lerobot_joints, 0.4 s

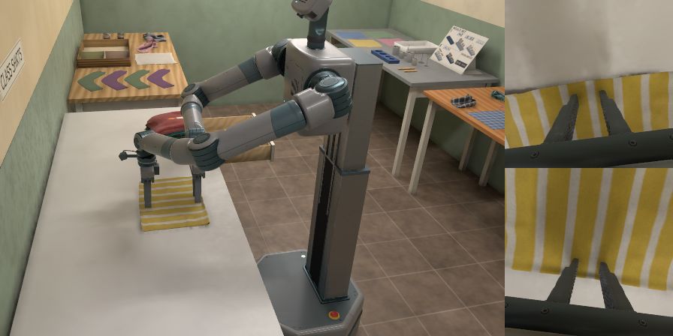R joints 60 22 -91 108 59 -87 87, 475 -32 794, 1 0 -100, 0 -100 0, 39. L joints 69 5 -92 64 70 -77 -117, 666 -33 794, 4 0 -100, 0 -100 0, 40. Torso joints 775. Base. Camera 679 1534 1805, -23 -84 -49, -97 24 4
{"right_j1.pos": 60.1, "right_j2.pos": 21.6, "right_j3.pos": -90.8, "right_j4.pos": 108.0, "right_j5.pos": 59.3, "right_j6.pos": -87.3, "right_j7.pos": 87.3, "right_grip.pos": 30, "left_j1.pos": 68.9, "left_j2.pos": 4.6, "left_j3.pos": -91.8, "left_j4.pos": 64.4, "left_j5.pos": 69.7, "left_j6.pos": -76.9, "left_j7.pos": -117.5, "left_grip.pos": 31, "t1.pos": 774.8, "forward.pos": 0.0, "left.pos": 0.0, "turn_left.pos": 0.0}

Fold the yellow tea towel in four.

{"right_j1.pos": 60.0, "right_j2.pos": 21.6, "right_j3.pos": -90.9, "right_j4.pos": 107.8, "right_j5.pos": 59.2, "right_j6.pos": -87.1, "right_j7.pos": 87.2, "right_grip.pos": 27, "left_j1.pos": 68.7, "left_j2.pos": 4.6, "left_j3.pos": -91.9, "left_j4.pos": 64.2, "left_j5.pos": 69.7, "left_j6.pos": -76.8, "left_j7.pos": -117.5, "left_grip.pos": 27, "t1.pos": 774.0, "forward.pos": -0.1, "left.pos": 0.0, "turn_left.pos": 0.0}
